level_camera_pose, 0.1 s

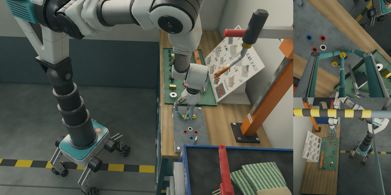R 206 772 604, -1 100 6, -13 -6 99, 17, tips 0 -13 198, 14 8 199, -14 8 199. Base. Camera 1583, 1 72 69, 100 -2 0
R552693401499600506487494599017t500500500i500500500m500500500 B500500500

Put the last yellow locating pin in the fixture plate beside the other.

R551693401500600507487493599019t500498500i501501500m500501500
